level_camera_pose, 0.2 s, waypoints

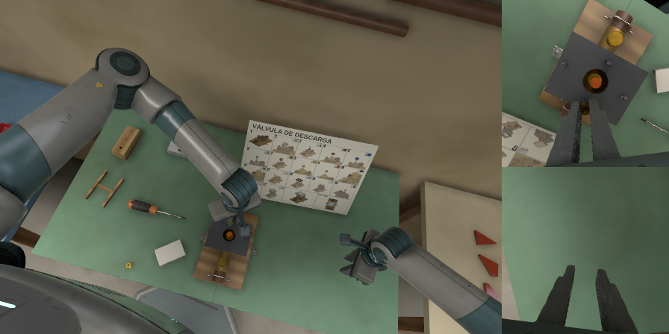R 378 889 133, 0 100 0, 48 0 88, 31. L 32 874 255, 0 100 0, -92 0 -40, 13. Base. Camera 1037, 9 89 45, 100 -10 0
R594722283500600500548500588031 L508718314500600500408500460013 B500500500

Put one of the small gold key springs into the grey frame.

R594722283501600500548500588031 L508719314500600500403500475000
